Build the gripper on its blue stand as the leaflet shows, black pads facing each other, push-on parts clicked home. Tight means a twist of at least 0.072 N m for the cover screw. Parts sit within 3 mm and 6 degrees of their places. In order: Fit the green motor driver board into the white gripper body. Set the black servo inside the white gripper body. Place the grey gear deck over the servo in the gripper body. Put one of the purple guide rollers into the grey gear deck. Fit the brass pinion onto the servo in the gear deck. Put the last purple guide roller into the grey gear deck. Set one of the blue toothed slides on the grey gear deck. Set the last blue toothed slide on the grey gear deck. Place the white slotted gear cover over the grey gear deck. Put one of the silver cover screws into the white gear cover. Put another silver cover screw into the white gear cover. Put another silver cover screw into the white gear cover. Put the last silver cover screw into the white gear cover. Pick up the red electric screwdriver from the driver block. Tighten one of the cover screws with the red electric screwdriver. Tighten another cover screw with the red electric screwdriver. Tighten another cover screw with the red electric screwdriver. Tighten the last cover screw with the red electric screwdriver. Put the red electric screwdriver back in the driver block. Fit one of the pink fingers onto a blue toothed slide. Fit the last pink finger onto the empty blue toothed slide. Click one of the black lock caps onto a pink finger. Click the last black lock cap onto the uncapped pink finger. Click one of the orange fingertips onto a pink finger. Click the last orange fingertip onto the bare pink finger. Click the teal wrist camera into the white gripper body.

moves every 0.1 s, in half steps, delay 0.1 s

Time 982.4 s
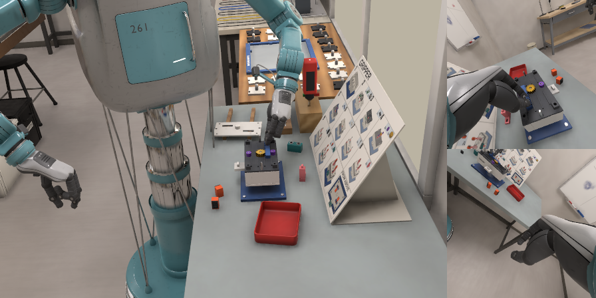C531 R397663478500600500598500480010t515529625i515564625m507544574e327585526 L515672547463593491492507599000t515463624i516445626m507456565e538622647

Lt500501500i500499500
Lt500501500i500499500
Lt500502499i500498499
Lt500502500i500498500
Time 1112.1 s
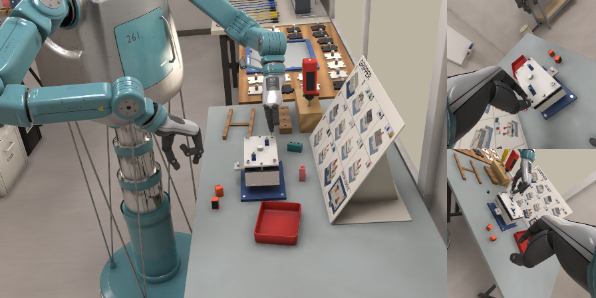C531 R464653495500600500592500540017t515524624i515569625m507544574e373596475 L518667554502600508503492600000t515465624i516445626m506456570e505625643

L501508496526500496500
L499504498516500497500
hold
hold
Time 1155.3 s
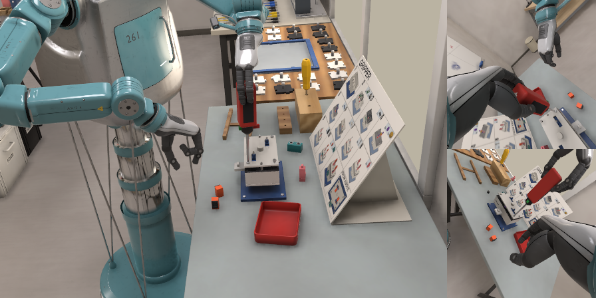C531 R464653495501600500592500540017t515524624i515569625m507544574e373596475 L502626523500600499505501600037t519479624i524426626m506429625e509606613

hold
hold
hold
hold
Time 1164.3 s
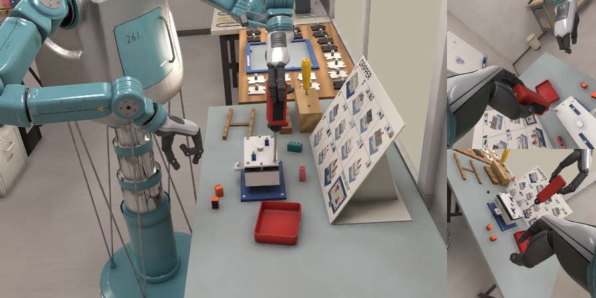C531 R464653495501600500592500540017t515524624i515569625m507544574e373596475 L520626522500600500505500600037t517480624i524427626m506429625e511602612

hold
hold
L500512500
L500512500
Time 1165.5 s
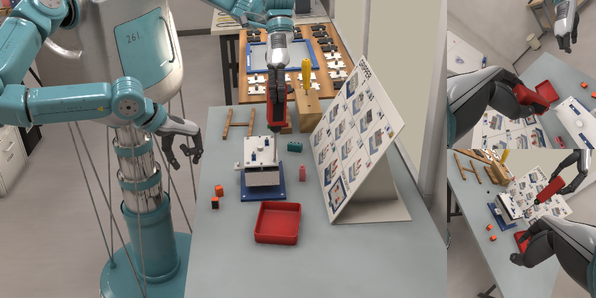C531 R464653495501600500592500540017t515524624i515569625m507544574e373596475 L520627522500600500505500600037t517480624i524427626m506429625e511602612

hold
hold
hold
hold
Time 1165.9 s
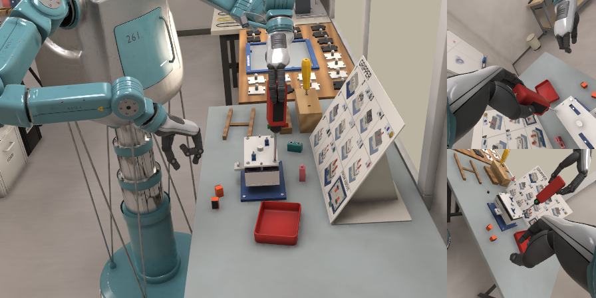C531 R464653495501600500592500540017t515524624i515569625m507544574e373596475 L520627522500600500505500600037t517480624i524427626m506429625e511602612

hold
hold
hold
hold
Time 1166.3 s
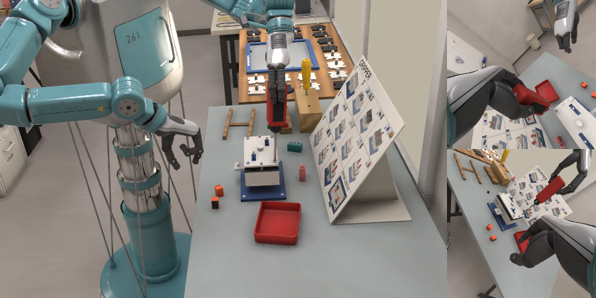C531 R464653495501600500592500540017t515524624i515569625m507544574e373596475 L520627522500600500505500600037t517480624i524427626m506429625e511602612

L501512502
hold
L500514500
Li499516496m500507498
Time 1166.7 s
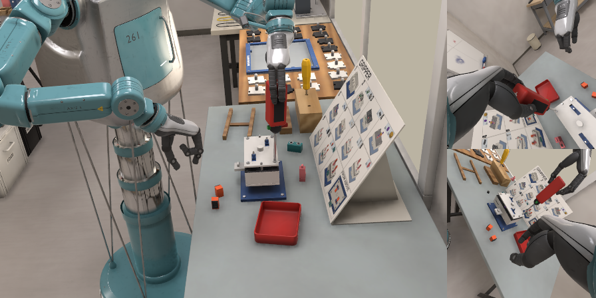C531 R464653495501600500592500540017t515524624i515569625m507544574e373596475 L520627522500600500504500600036t524479624i522424626m506431624e511602612

Lt493478494i500518496
hold
Lt487479495i501518497m501504499
Lt485479495
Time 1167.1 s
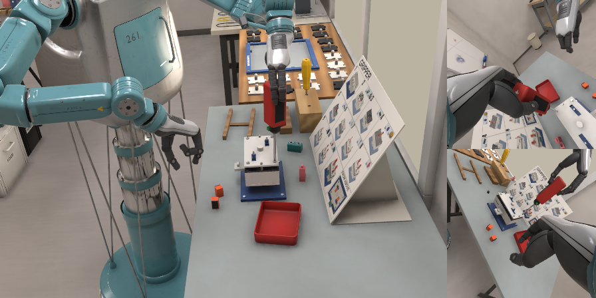C531 R464653495501600500592500540017t515524624i515569625m507544574e373596475 L520627522500600500503500600035t528478623i522424626m506431624e511602612

hold
Lt483479495
hold
Lt481479494
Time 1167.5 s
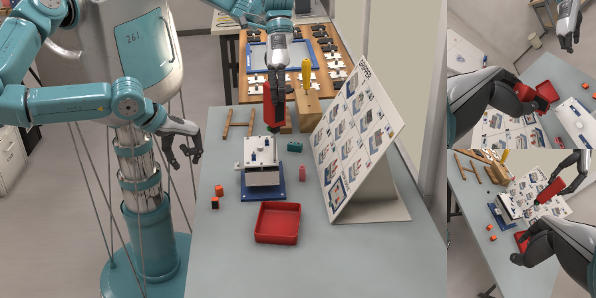C531 R464653495501600500592499540017t515524624i515569625m507544574e373596475 L520627522500600500502500600036t528478624i522423626m506431625e511602612

L502506506500498500500
L502498506500488500500
L502490506500482500500
L502484506500480500500
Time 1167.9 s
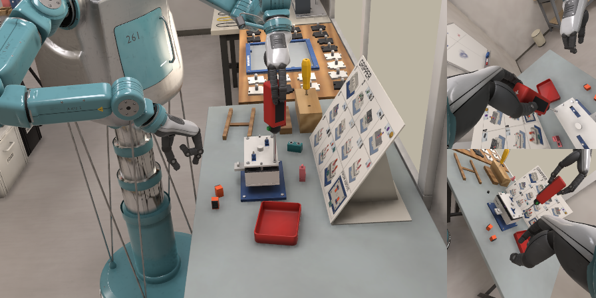C531 R464653495500600500592500540017t515524624i515569625m507544574e373596475 L520627522500600500492500600037t524478624i522423626m506429625e511603613

L502480506499482498500t484479494i501519496m501507498
L501478504498482499500
L499476504498482499500
L499476504498482499500
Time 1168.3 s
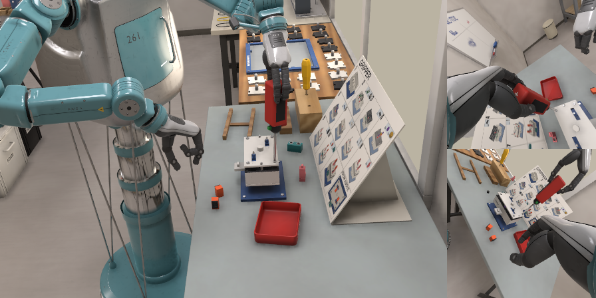C531 R465653495500600500592500540017t515524624i515569625m507544574e373596475 L520626523500600501478499597038t518479624i524424626m507428626e511604613

L499476502498482499500t499477494i498517496m499510496e504488499
L501474502498482501500
L501474502498488501500
hold
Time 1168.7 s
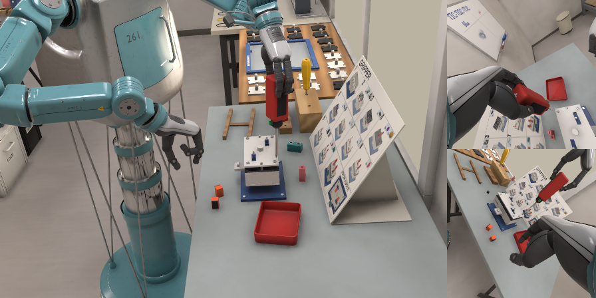C531 R465653495501600500592500540017t515524624i515569625m507544574e373596475 L520623523500600499464501593037t514479624i525427626m507428625e511603613

hold
L500502500
hold
hold
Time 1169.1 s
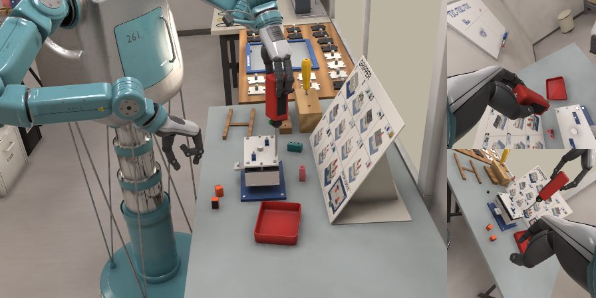C531 R465653495500600500592500540017t515524624i515569625m507544574e373596475 L520623524500600500463500593037t514479624i525427626m507428625e511603613

L502486506t503479495i498513497m499509497
L505474517500504500500t503483496i498511498m499507498
L514472540500508500500t503486497i499510498m500505498
L522482564500510500500t502488498i499509499m500504499
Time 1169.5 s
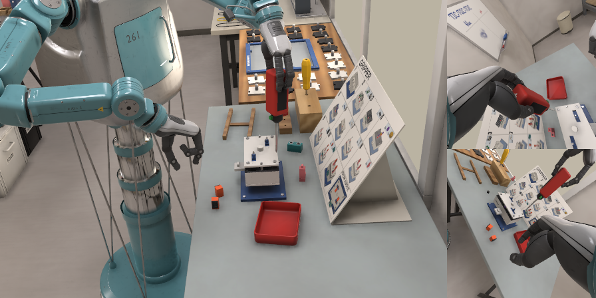C531 R465653495501600500592500540017t515524624i515569625m507544574e373596475 L522619527500600500466500594038t515480624i524426626m506428625e513602616

L531490587500514500500t501489498i499508499m500503499
L537498600500516500500t501490498
L539500605500518500500i499507498m500503499
L539502607502518501500t501491498m500502499
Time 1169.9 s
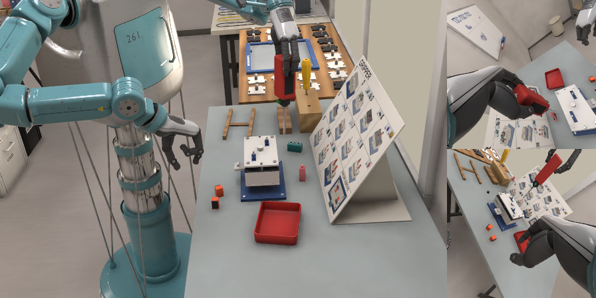C531 R465653495501600500592499540017t515524624i515569625m507544574e373596475 L528619545500600499475501597038t515480624i524426626m506428625e517604629

L539504607502518501500t501491499i499507499
L539506605501518502500
L537508608500518500500i499506499m500502500
L537510608500518500500t501492499
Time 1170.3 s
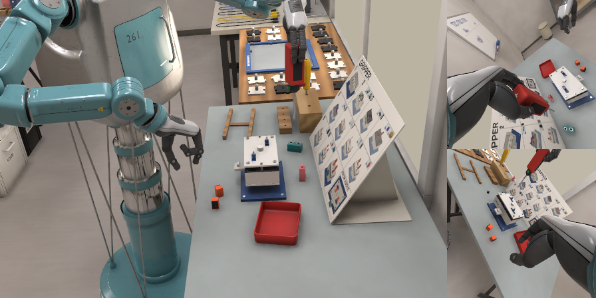C531 R465653495501600500592499540017t515524624i515569625m507544574e373596475 L537620567500600499488501599039t515481625i524426626m507428625e519605649

L539510605502518501500
L541512605502518501500i500506499
L539514605500518500500
L538514603500516500500
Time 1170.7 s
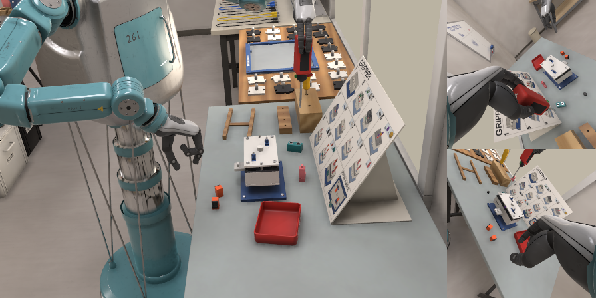C531 R465653495501600500592499540017t515524624i515569625m507544574e373596475 L547623593500600499503501600039t515481625i524426626m507428625e515604671

L534516596502516499500
L530518585502514501500
L525520568501512502500
L518522553500510500500
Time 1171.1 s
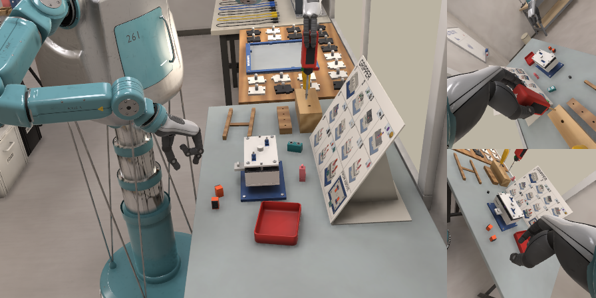C531 R465653495501600500592500540017t515524624i515569625m507544574e373596475 L554627611500600499514501599039t515481625i525426626m507428625e512602680

L511524530502506499500
L504526511
L501516502
hold
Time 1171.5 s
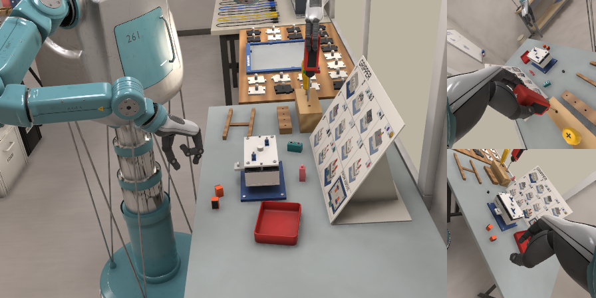C531 R465653495500600500592500540017t515524624i515569625m507544574e373596475 L556632615500600500517500599039t515481625i525426626m507428625e511603682

hold
hold
L504500499
L506504498
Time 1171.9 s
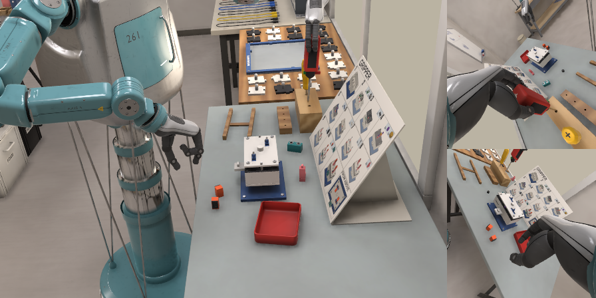C531 R465653495500600500592500540017t515524624i515569625m507544574e373596475 L556632615500600500516500599039t515481625i525426626m507428625e511603682

L504508499
L502512499
L500512500
L500508500
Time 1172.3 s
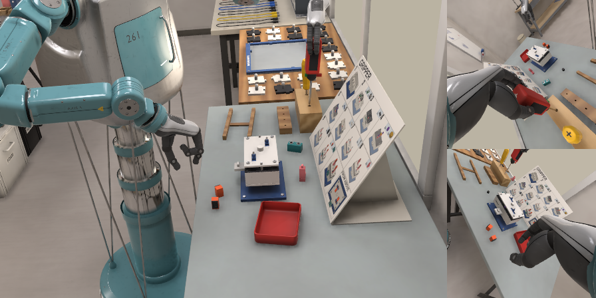C531 R465653495500600500592500540017t515524624i515569625m507544574e373596475 L557635615500600500516500599039t515481625i525426626m507428625e511604681

L500506500
L500506500
L500504500
hold
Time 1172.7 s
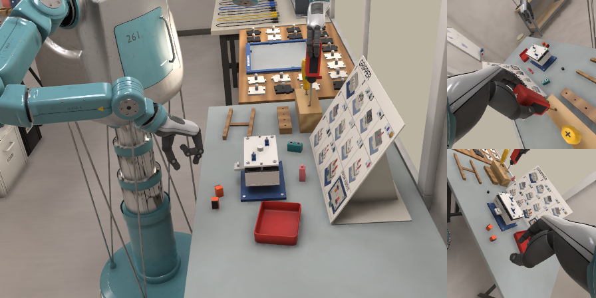C531 R465653495500600500592500540017t515524624i515569625m507544574e373596475 L557637615500600500516500599039t515481625i525426626m507428625e511604681

hold
hold
L498512501
L498530501
L500542500
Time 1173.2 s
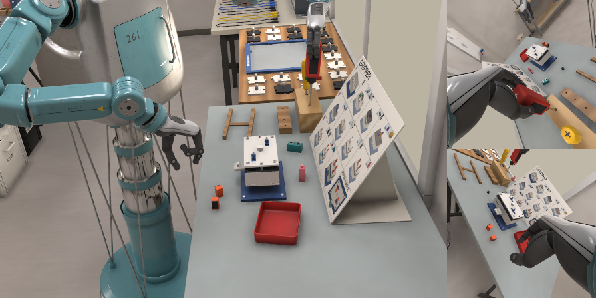C531 R465653495500600500592500540017t515524624i515569625m507544574e373596475 L556639615500600500516500599039t515481625i525426626m507428625e510605681

L500544500
L500542500
L501546502
L502538501
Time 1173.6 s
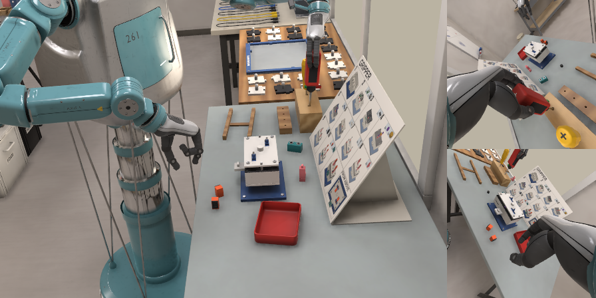C531 R464653495501600500592499540017t515524624i515569625m507544574e373596475 L556647615500600500516500599039t516481625i525426626m507428625e508608681

L500522500t500494499i499505499m500501500
L500508500t500498500i500502500
Lt500501500i500499500m500499500
Lt500501500i500499500
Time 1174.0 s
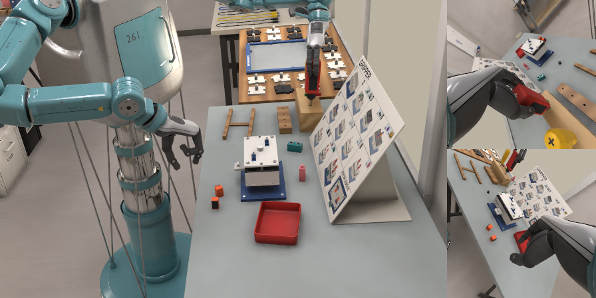C531 R464653495501600500592500540017t515524624i515569625m507544574e373596475 L556651615500600500516500599039t516481625i525426626m507428626e508609680

Lt499501500i500498500m500497500
Lt499502500i500497500m500497500
Lt500503500i500495500m500495500
Lt500502500i499497500
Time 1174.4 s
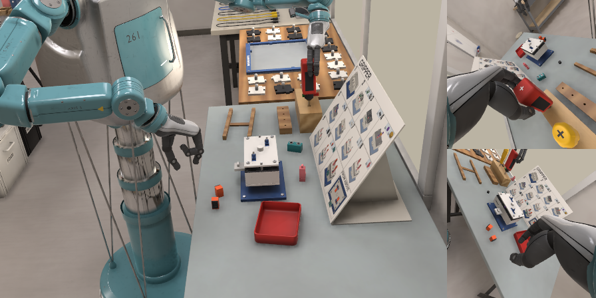C531 R465653495500600500592500540017t515524624i515569625m507544574e373596475 L557651615500600500516500599045t516483625i525423626m507425626e508609680

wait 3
Li500501500
hold
hold
L500474500
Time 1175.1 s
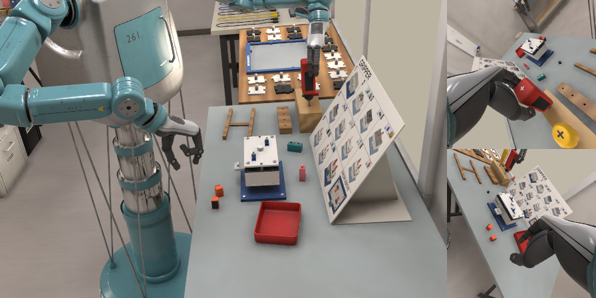C531 R465653495500600500592500540017t515524624i515569625m507544574e373596475 L557651615500600500516500599048t516485625i524422626m507422626e508609680

L500446500
L500434500
L498440501
L500462500
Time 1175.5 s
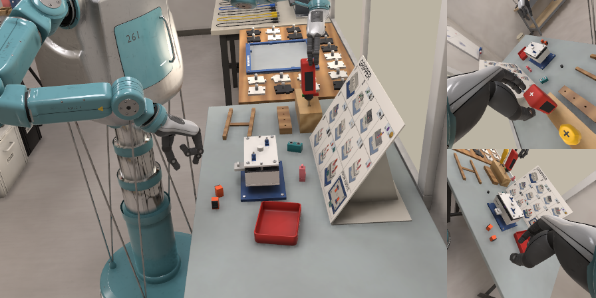C531 R464653495501600500592500540017t515524624i515569625m507544574e373596475 L557641615500600500516500599048t516485625i524422626m507422626e509606681

L500486500
hold
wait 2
Lt499503500i499496500m499505498
Lt500511501i497487501m498521487
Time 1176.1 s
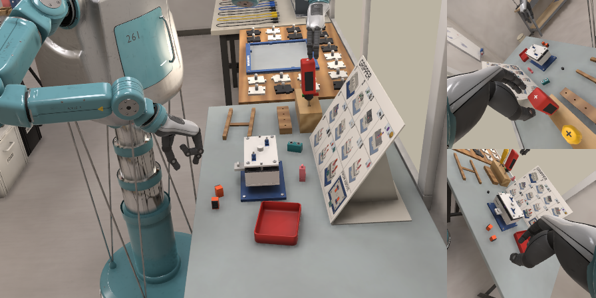C531 R465653495501600500592500540017t515524624i515569625m507544574e373596475 L556638615500600500516500599049t516485625i524421626m507423625e510605681

Lt500520500i495478500m499529472
Lt500523498i494478498m500527459
Lt500517498i494486497m502515467
hold
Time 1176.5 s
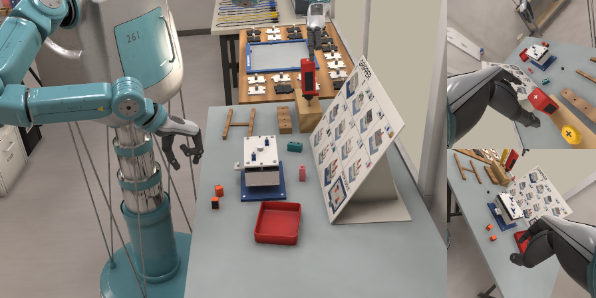C531 R465653495501600500592500540017t515524624i515569625m507544574e373596475 L556638615500600500516500599068t515509624i517396625m506456584e510605681

Lm500502493
Lm500500495
Lm500499496
hold
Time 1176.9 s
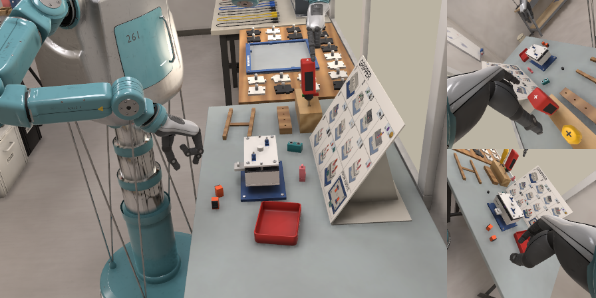C531 R465653495500600500592500540017t515524624i515569625m507544574e373596475 L556638615500600500516500599072t515512623i515394624m506457575e510605681

hold
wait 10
L514512506500494500500t500495501i500511502
L531526511502486501500t500490502i500516502
L544536514505476503500t500488501i500516501
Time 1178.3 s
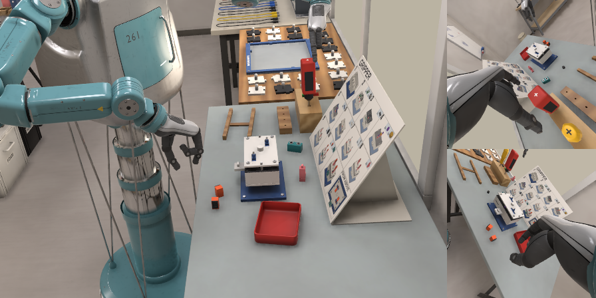C531 R464653495501600500592500540017t515524624i515569625m507544574e373596475 L560640616499600501512499599062t515507624i515404625m506456575e510605680

L551540516506470505500t500487500i500512500
L556540518504468505500t500490500i500511500
L554536519503466503500t500489500i500512500
L551534518505464503500t500488500i500512500
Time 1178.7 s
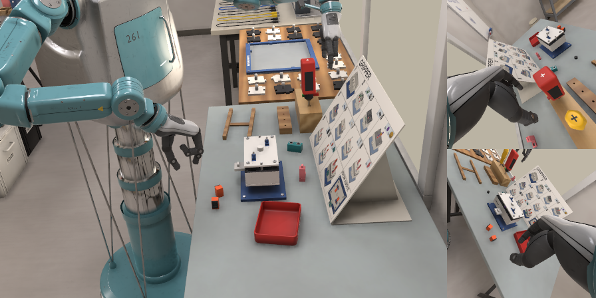C531 R465653495500600500592500540017t515524624i515569625m507544574e373596475 L571649620495600503488496599040t515493625i515420626m506456575e512606676

L549532516504464501500t500490500i500511500
L545530516502464501500t500490500i500505500
L543528516501462502500t500491500i500504500
L540526513501462502500t500500499i500504500m500500499
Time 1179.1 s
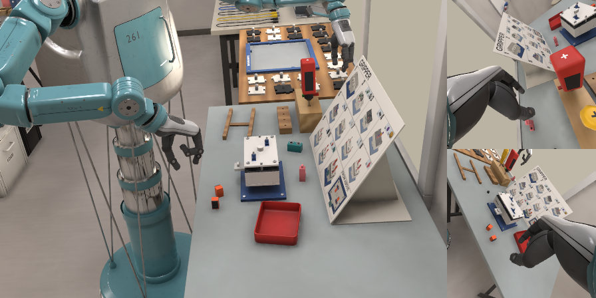C531 R465653495500600500592500540017t515524624i515569625m507544574e373596475 L579655623492600504465493594024t515482625i515429626m506456575e513607673

L535526512502464499500t500497499i500508499m500500497
L533526513502464499500t500497500i499500500m501500500
L531528513500464500500t500496500i500502499m500500501e501502498
L531526511499464498500t500500501i500497500
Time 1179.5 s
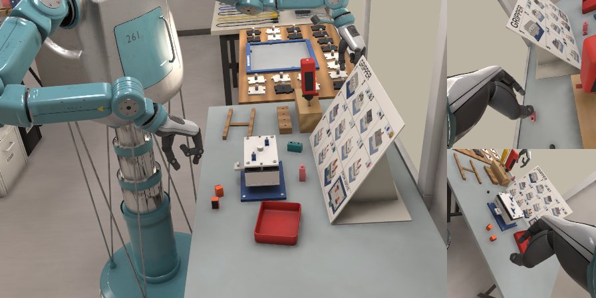C531 R464653495501600500592500540017t515524624i515569625m507544574e373596475 L588661626490599502439492579018t515477624i515433625m507457574e514608670

L528526510501464498500t500498500i500498500
L524528509501464498500
L522528510501464496500t500498500
L519528509501464496500
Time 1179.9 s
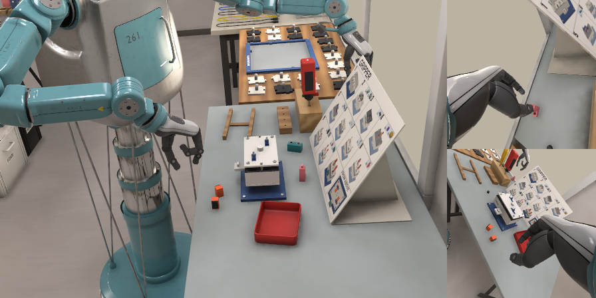C531 R464653495501600500592500540017t515524624i515569625m507544574e373596475 L594667628491600499420493559017t516476624i515431625m506456574e513610669

L519526507501464496500
L516528505501464496500
L512528505501466496500
L509528503503466495500
